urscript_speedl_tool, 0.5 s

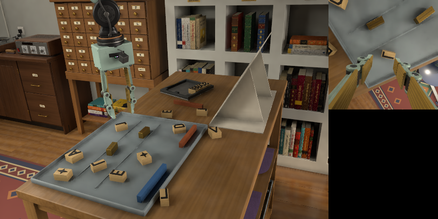R -183 451 1041, 2 100 2, -87 3 -48, 58. Camera 533, -2 41 91, 100 6 0

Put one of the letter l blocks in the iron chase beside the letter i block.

speedl(in_tool([0.008, 0.022, 0.018, 0.00, -0.01, 0.11]), a=5)
rq_move(171)
